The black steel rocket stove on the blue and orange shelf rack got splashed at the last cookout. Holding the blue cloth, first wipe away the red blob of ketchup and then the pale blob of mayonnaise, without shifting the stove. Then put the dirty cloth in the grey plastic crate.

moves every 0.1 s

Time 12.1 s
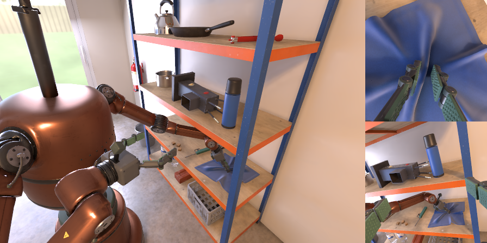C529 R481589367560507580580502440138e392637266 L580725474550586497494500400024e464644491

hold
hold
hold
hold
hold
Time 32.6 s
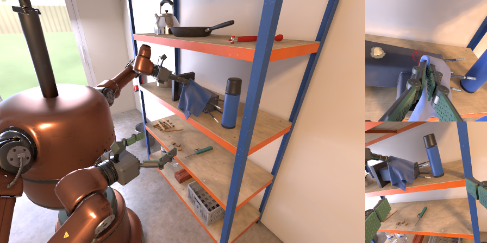C529 R481589367560507580580502440138e392637266 L508575494586541531534500406004e422569553

L500500500500499500500
hold
hold
hold
hold
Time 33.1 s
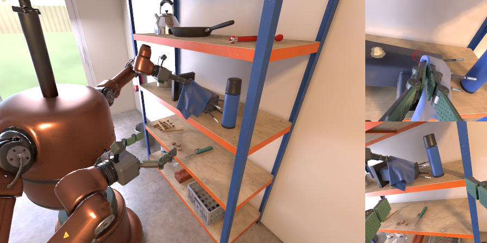C529 R481589367560507580580502440138e392637266 L508575494586541532535500406004e422568553

hold
hold
hold
hold
hold
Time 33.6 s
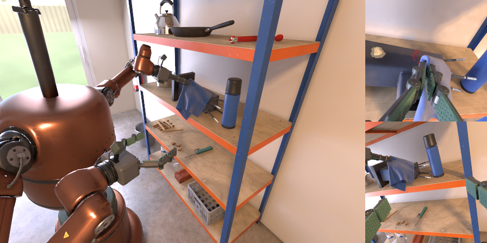C529 R481589367560507580580502440138e392637266 L508575494586541532535500406004e422568553

hold
hold
hold
hold
hold
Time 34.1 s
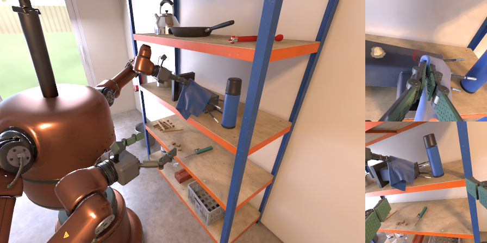C529 R481589367560507580580502440138e392637266 L508575494586541532535500406004e422568553

hold
hold
hold
hold
hold
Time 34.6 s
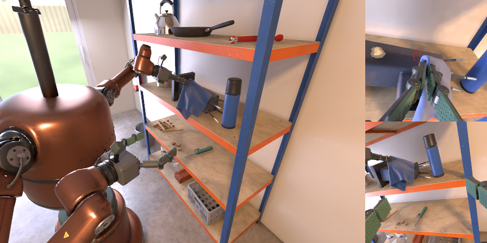C529 R481589367560507580580502440138e392637266 L508575494586541532535500406004e422568553

hold
hold
hold
hold
hold
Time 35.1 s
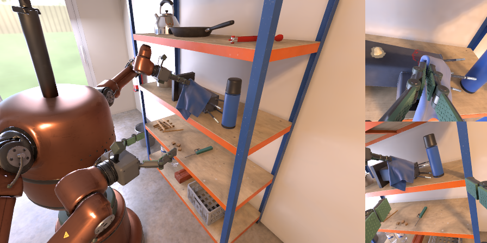C529 R481589367560507580580502440138e392637266 L508575494586541532535500406004e422568553

hold
hold
hold
hold
hold
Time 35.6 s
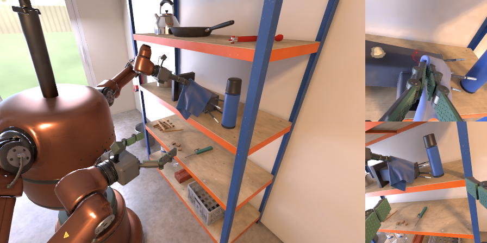C529 R481589367560507580580502440138e392637266 L508575494586541532535500406004e422568553

hold
hold
hold
hold
hold
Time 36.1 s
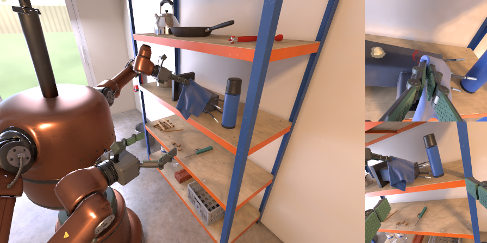C529 R481589367560507580580502440138e392637266 L508575494586541532535500406004e422568553

hold
hold
hold
hold
hold
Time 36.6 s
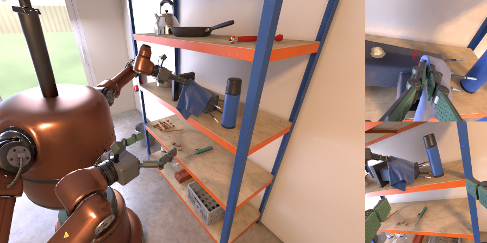C529 R481589367560507580580502440138e392637266 L508575494586541532535500406004e422568553

hold
hold
hold
hold
hold
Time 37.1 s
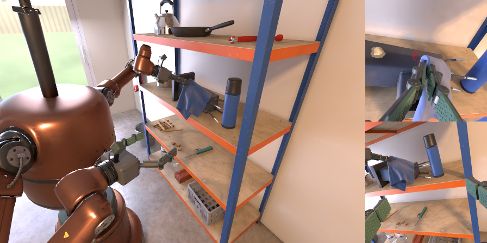C529 R481589367560507580580502440138e392637266 L508575494586541532535500406004e422568553

hold
hold
hold
hold
hold
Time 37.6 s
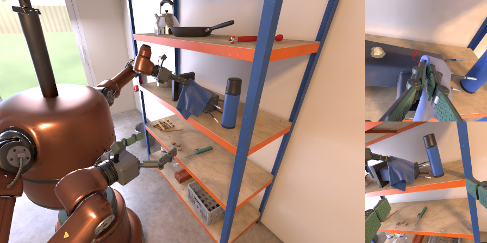C529 R481589367560507580580502440138e392637266 L508575494586541532535500406004e422568553

hold
hold
hold
hold
hold
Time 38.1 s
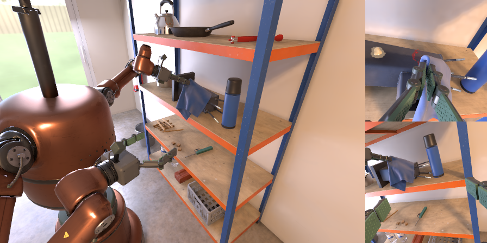C529 R481589367560507580580502440138e392637266 L508575494586541532535500406004e422568553

hold
hold
hold
hold
hold
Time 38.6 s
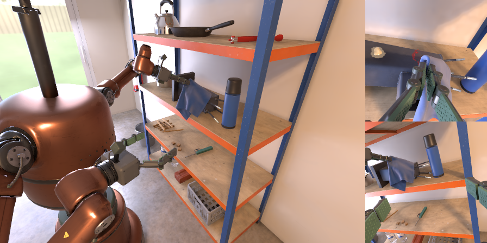C529 R481589367560507580580502440138e392637266 L508575494586541532535500406004e422568553

hold
L510502509
L522504519
L534507529500500499500
L541509534501501498500
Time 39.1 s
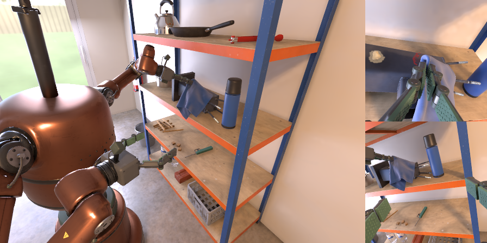C529 R481589367560507580580502440138e392637266 L514576499586541532535500406004e422574554

L543509537
L544509538501501497500e493528503
L542509536e495521502
L538511533
L528514524501500498500
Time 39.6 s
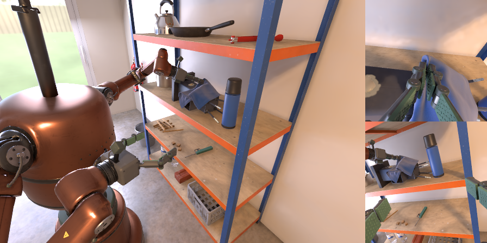C529 R481589367560507580580502440138e391637266 L530580512587539531534500406004e421585555

L520517515
L511520508
L506519505
L503514503
hold
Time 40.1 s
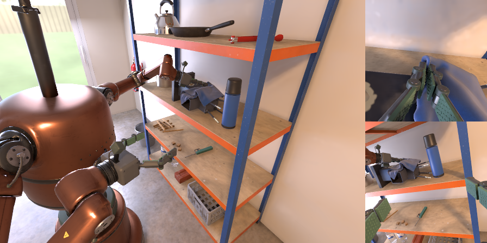C529 R481589367560507580580502440138e391637266 L537587518588537531534500406004e420591555

hold
L500503500
hold
hold
hold
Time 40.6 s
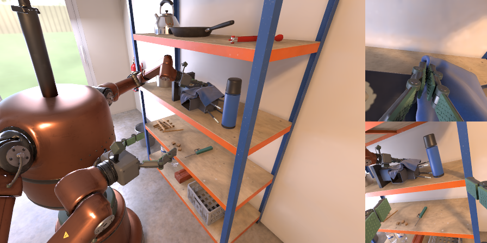C529 R481589367560507580580502440138e391637266 L537588518588537531533500406004e420591555

hold
hold
hold
L504505495
L505506491
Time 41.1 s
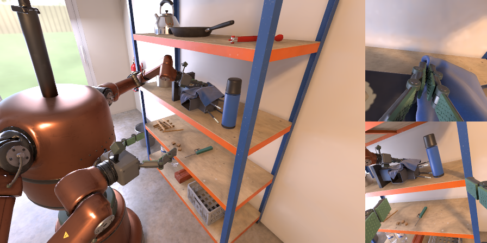C529 R481589367560507580580502440138e391637266 L538588518588537531534500406004e420591555

L497505495
L487504502
L486504498
L490504490e500495501
L490504489e501491500
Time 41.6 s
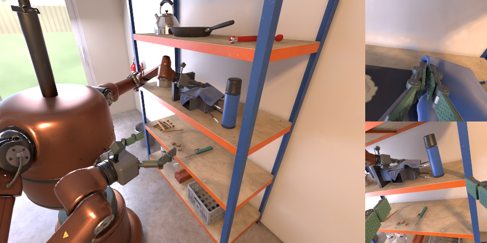C529 R481589367560507580580502440138e391637266 L535588516588536531533499406004e419592555

L486503493
L484503496
L485504494
L489504488
L490504484
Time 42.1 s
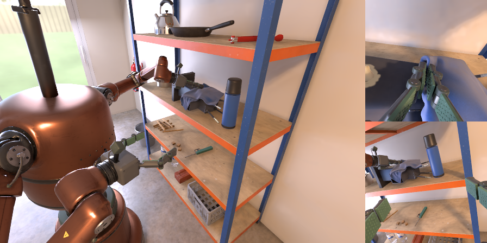C529 R481589367560507580580502440138e392637266 L530588513588536531534500406004e418591556

L489504483
L489504483
L498505477
L508505472
L512499471
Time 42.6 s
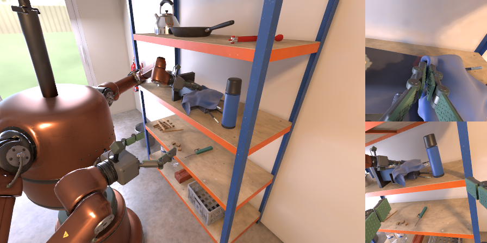C529 R481589367560507580580502439138e392637266 L528589504588536532534500406004e423585554

L508490475e523469491
L496480479499502501500
L484472481499503501500
L471472476499506501500
L463475471500509501500
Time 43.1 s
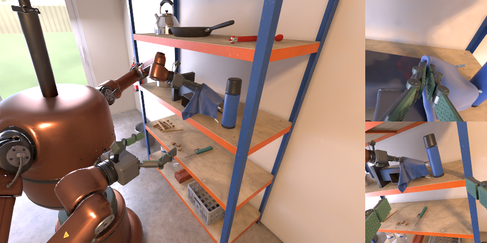C529 R481589367560507580580502440138e391637266 L526581494588538528531500405004e429574552

L462482472500510501500
L467487476500509501500
L479493485500506501500
L490496492
hold
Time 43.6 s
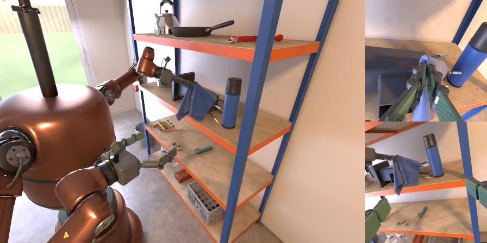C529 R481589367560507580580502440138e391637266 L514576486590539519520500402004e427575552

hold
hold
hold
hold
hold
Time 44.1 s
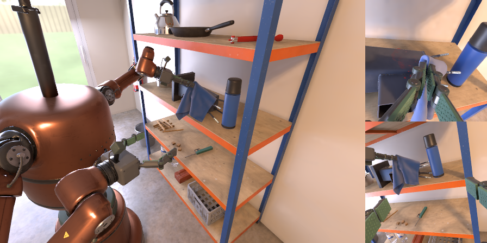C529 R481589367560507580580502440138e391637266 L514576485590539519520500402004e427574552

hold
hold
hold
L500500500500501500500
hold
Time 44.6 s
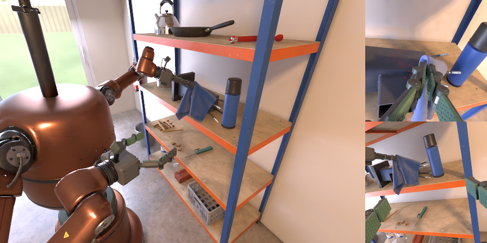C529 R481589367560507580580502440138e391637266 L514576485590539519520500402004e427574552

hold
hold
hold
hold
hold
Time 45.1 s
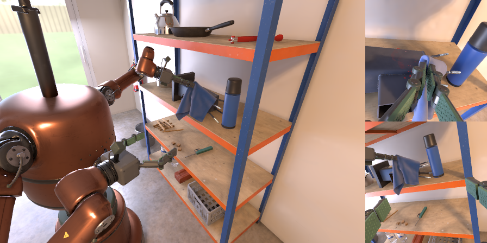C529 R481589367560507580580502440138e391637266 L514576485590539518520500402004e427575552

hold
hold
hold
hold
hold
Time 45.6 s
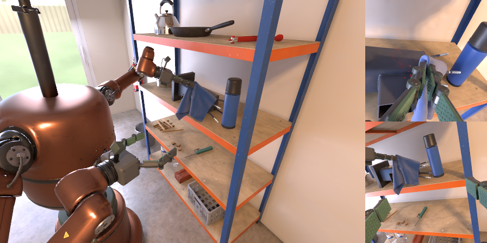C529 R481589367560507580580502440138e391637266 L514576485590539518520500402004e427575552

hold
hold
hold
hold
hold
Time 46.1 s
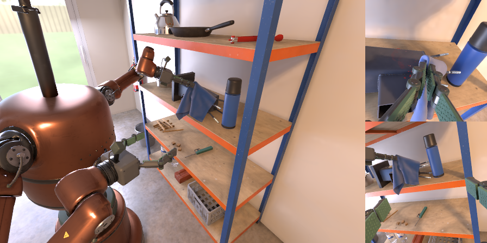C529 R481589367560507580580502440138e391637266 L514576485590539518520500402004e427575552

hold
hold
hold
hold
hold
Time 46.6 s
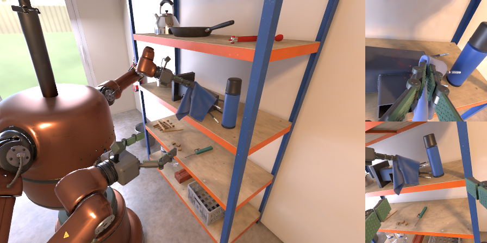C529 R481589367560507580580502440138e391637266 L514576485590539518520500402004e427575552

hold
hold
hold
hold
hold
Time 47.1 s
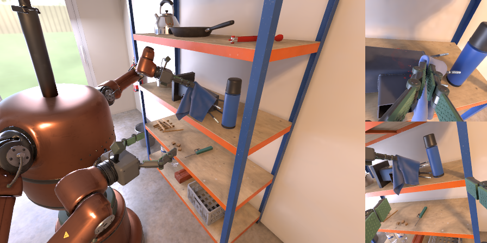C529 R481589367560507580580502440138e391637266 L514576485590539518520500402004e427575552

hold
hold
hold
hold
hold
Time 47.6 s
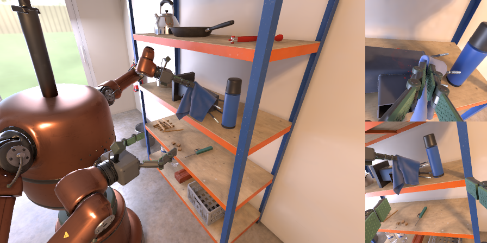C529 R481589367560507580580502440138e391637266 L514576485590539518520500402004e427575552

hold
hold
hold
hold
hold
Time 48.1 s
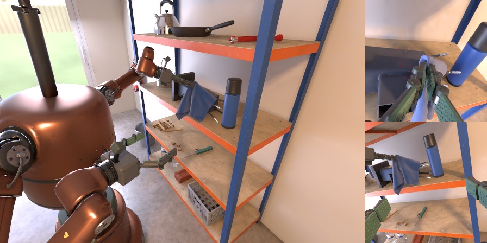C529 R481589367560507580580502440138e391637266 L514576485590539518520500402004e427575552

hold
hold
hold
hold
hold
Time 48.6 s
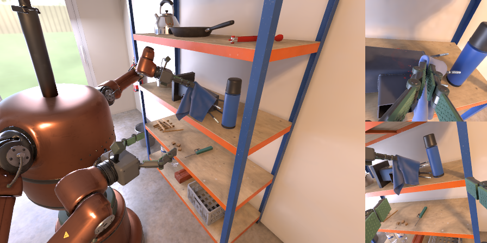C529 R481589367560507580580502440138e391637266 L514576485590539518520500402004e427575552

hold
hold
hold
hold
hold
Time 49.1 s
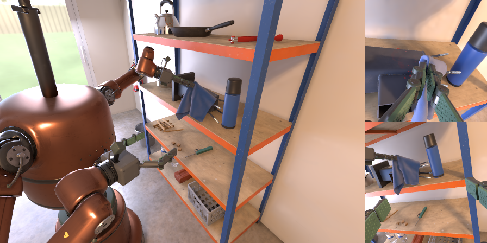C529 R481589367560507580580502440138e391637266 L514576485590539518520500402004e427575552

hold
hold
hold
hold
hold
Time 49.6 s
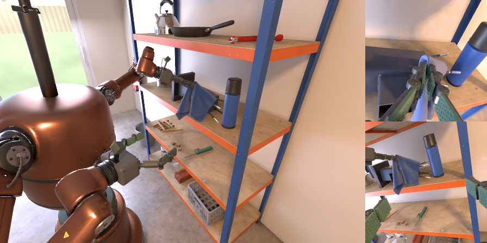C529 R481589367560507580580502440138e391637266 L514576485590539518520500402004e427575552

hold
hold
hold
hold
hold
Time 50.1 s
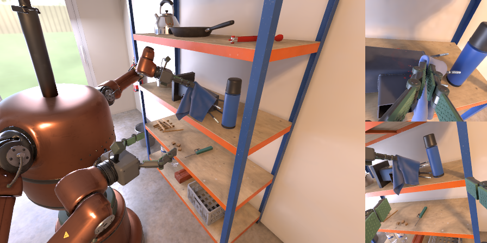C529 R481589367560507580580502440138e391637266 L514576485590539518520500402004e427575552

hold
hold
hold
hold
hold
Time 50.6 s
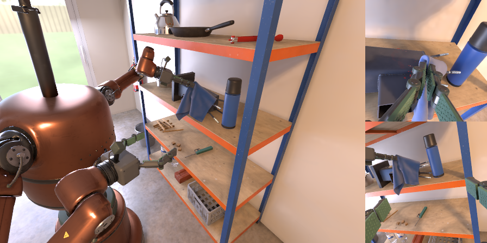C529 R481589367560507580580502440138e391637266 L514576485590539518520500402004e427575552

hold
hold
hold
hold
hold
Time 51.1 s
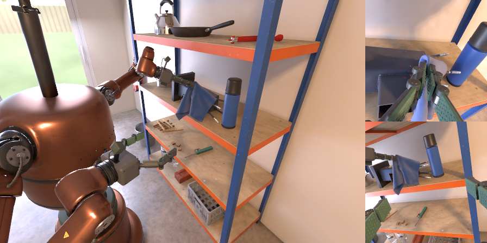C529 R481589367560507580580502440138e391637266 L514576485590539518520500402004e427575552

hold
hold
hold
L511505506500497500500
L524511512500494499500
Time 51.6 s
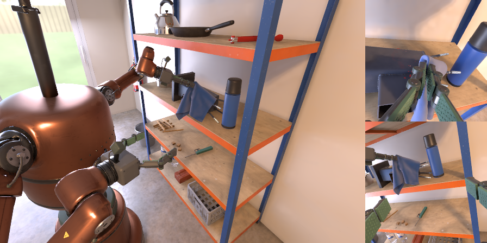C529 R481589367560507580580502440138e391637266 L514577486590539519520500402004e427575552

L538516519500492499500
L543520521500491499500
L538521519500492499500
L528522514500494499500
L516523509
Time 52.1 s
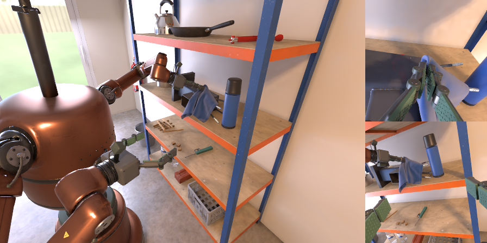C529 R481589367560507579580502439138e391637266 L530584493588538529532500405004e432574550

L507522507
L495516509500499499500
L486509512
L482505516e471487508
L482504520e473506509
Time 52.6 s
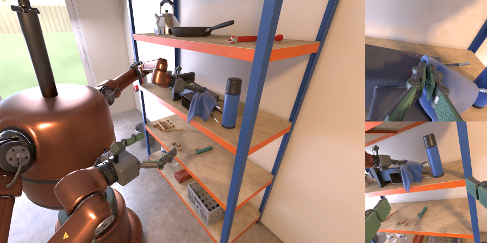C529 R481589367560507580580502440138e391637266 L528589497588536530532499405004e426572552

L483502523e476526510
L482499526
L479491525
L476482520
L475475515501496501500
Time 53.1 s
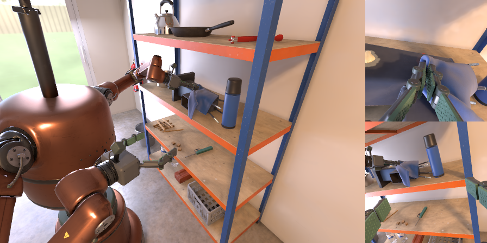C529 R481589367560507580580502440138e392637266 L521586506588537530532499405004e416586556

L474473515501491501500
L474477517501485500500
L474483521500480500500
L475488523500477500500
L476490523500477500500
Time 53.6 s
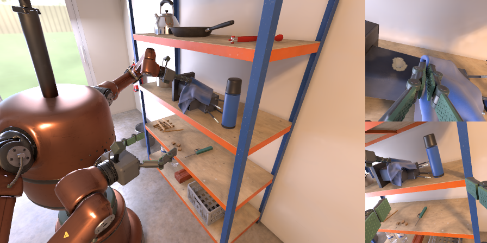C529 R481589367560507580580502440138e392637266 L510578513581537546550500413004e417579556

L480492520500480500500
L484493516500484500500
L489495511500489501500
hold
hold
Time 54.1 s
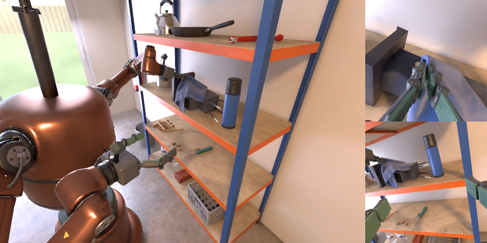C529 R481589367560507580580502439138e392637266 L504575520569538562567500425004e419569554

hold
hold
L500500500500499499500
hold
hold
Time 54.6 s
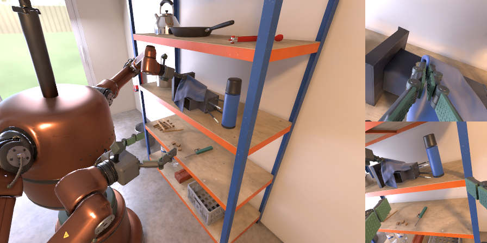C529 R481589367560507580580502440138e392637266 L504575520569538562567500426004e419568554

hold
hold
hold
hold
hold
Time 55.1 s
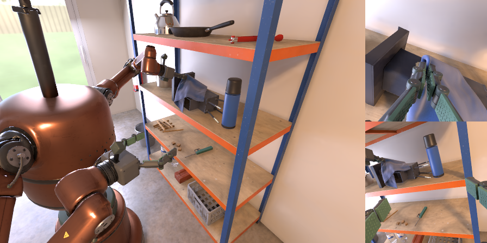C529 R481589367560507580580502440138e392637266 L504575520569537562567499426004e419568554

hold
hold
hold
hold
hold
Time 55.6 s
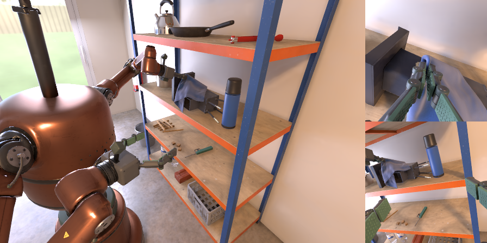C529 R481589367560507580580502440138e392637266 L504575520569537562567499426004e419568554

hold
hold
hold
hold
hold
